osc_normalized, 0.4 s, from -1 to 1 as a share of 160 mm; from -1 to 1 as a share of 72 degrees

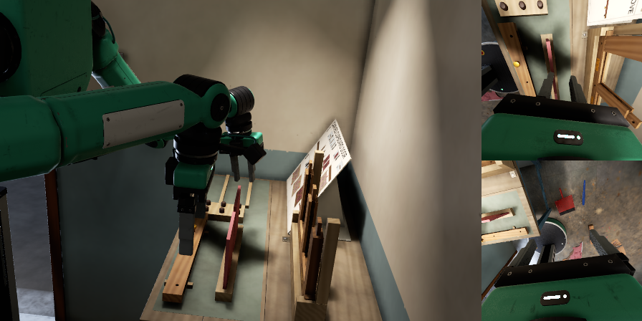R 480 -301 1138, 0 0 -100, 0 -100 0, 110. L 532 223 1017, 17 1 -98, 95 -25 16, 32. Base. Camera 585 -981 1519, -5 93 -35, 99 8 7

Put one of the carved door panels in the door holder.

[0.000, 0.000, 0.000, 0.000, 0.000, 0.000, -1.00, -0.080, -0.029, -0.153, -0.026, 0.106, 0.166, 0.41, 0.000, 0.000, 0.000]
